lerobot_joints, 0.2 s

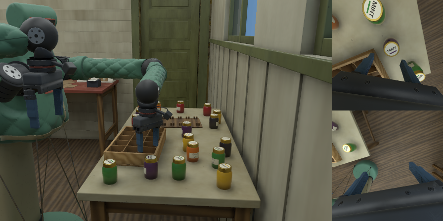R joints 44 106 -29 120 -73 98 -158, 484 -626 313, 0 0 -100, 0 -100 0, 110. L joints 92 -2 -92 84 -88 88 52, 691 -315 119, 0 0 -100, -56 -83 0, 70. Torso joints 605. Base. Camera 893 -1303 526, -13 96 -26, 99 14 0
{"right_j1.pos": 44.2, "right_j2.pos": 105.5, "right_j3.pos": -29.2, "right_j4.pos": 120.0, "right_j5.pos": -72.6, "right_j6.pos": 97.9, "right_j7.pos": -158.2, "right_grip.pos": 100, "left_j1.pos": 91.9, "left_j2.pos": -2.0, "left_j3.pos": -92.3, "left_j4.pos": 83.9, "left_j5.pos": -88.2, "left_j6.pos": 87.7, "left_j7.pos": 51.5, "left_grip.pos": 64, "t1.pos": 604.7, "forward.pos": 0.0, "left.pos": 0.0, "turn_left.pos": 0.0}

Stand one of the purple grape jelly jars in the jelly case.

{"right_j1.pos": 44.2, "right_j2.pos": 105.5, "right_j3.pos": -29.1, "right_j4.pos": 120.1, "right_j5.pos": -72.5, "right_j6.pos": 97.9, "right_j7.pos": -158.2, "right_grip.pos": 100, "left_j1.pos": 91.9, "left_j2.pos": -3.7, "left_j3.pos": -92.2, "left_j4.pos": 80.8, "left_j5.pos": -88.1, "left_j6.pos": 87.8, "left_j7.pos": 46.1, "left_grip.pos": 64, "t1.pos": 604.7, "forward.pos": 0.0, "left.pos": -0.1, "turn_left.pos": 0.0}
